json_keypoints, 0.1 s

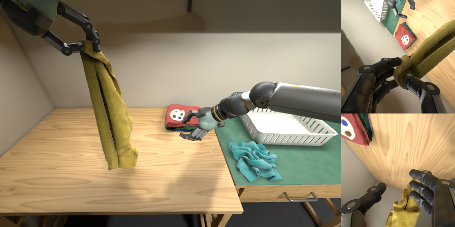R 606 -45 206, 25 67 -70, -90 -10 -42, 43, tips 0 -31 145, 23 30 147, 0 30 147, -23 30 147. L 531 218 545, 59 -45 -67, -31 64 -70, 0, tips 0 4 142, 23 -3 144, 0 -12 147, -23 -3 144. Base. Head 2 36. Camera 142 4 623, 81 3 -59, 4 -100 0
{"right": {"points": [576.0, -125.0, 290.1, 634.6, -41.8, 219.1, 577.3, -48.0, 192.8], "thumb": [0.0, -31.4, 144.9], "index": [23.0, 29.6, 146.7], "middle": [0.0, 29.6, 147.0], "ring": [-23.0, 29.8, 146.5]}, "left": {"points": [459.6, 271.9, 624.8, 527.7, 224.5, 537.6, 534.0, 211.8, 551.7], "thumb": [0.0, 4.2, 142.1], "index": [23.0, -3.1, 144.3], "middle": [0.0, -11.9, 147.3], "ring": [-23.0, -2.6, 144.2]}, "base": [0.0, 0.0, 0.000], "head": [0.036, 0.629]}

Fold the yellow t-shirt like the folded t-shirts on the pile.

{"right": {"points": [575.8, -125.0, 290.2, 634.6, -41.7, 219.4, 577.0, -48.0, 192.8], "thumb": [0.0, -31.7, 145.0], "index": [23.0, 29.5, 146.7], "middle": [0.0, 29.8, 147.0], "ring": [-23.0, 30.0, 146.5]}, "left": {"points": [461.7, 276.1, 626.2, 526.6, 225.8, 538.0, 531.2, 211.9, 551.7], "thumb": [0.0, -1.2, 139.7], "index": [23.0, -2.4, 143.5], "middle": [0.0, -2.7, 144.0], "ring": [-23.0, -2.5, 144.2]}, "head": [0.037, 0.631]}
